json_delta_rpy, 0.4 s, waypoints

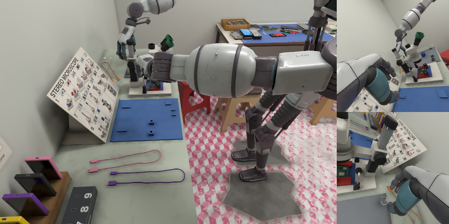R 913 -190 937, -1 -8 -100, 65 76 -7, 41, tips 21 27 153, 33 89 154, 9 89 155. L 786 238 1025, 21 -37 -91, -45 79 -42, 47, tips 21 -24 153, 34 -92 155, 9 -92 154. Base. Camera 718 980 1478, -3 -76 -65, -100 4 -1

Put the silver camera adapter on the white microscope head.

{"right": {"position": {"x": 4.7, "y": -1.5, "z": -88.3}, "rotation": {"roll": 4.9, "pitch": -0.8, "yaw": -10.0}, "thumb": {"thumb_x": -0.3, "thumb_y": -0.1, "thumb_z": 0.2}, "middle": {"middle_x": 0.0, "middle_y": 0.2, "middle_z": 0.1}}, "left": {"position": {"x": 0.0, "y": 0.1, "z": 0.0}, "thumb": {"thumb_x": -0.1, "thumb_y": -0.1, "thumb_z": 0.0}, "index": {"index_x": 0.0, "index_y": -0.7, "index_z": 0.0}}}
